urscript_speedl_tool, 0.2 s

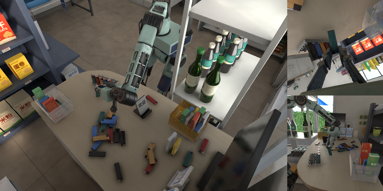R -237 775 687, -60 49 63, -78 -22 -58, 22. Base. Camera 866, 0 77 63, 100 0 0

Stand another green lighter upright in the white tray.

speedl(in_tool([0.022, -0.011, 0.013, 0.06, -0.29, -0.93]), a=5)
rq_move(230)
set_base([0.000, 0.000, 0.00])
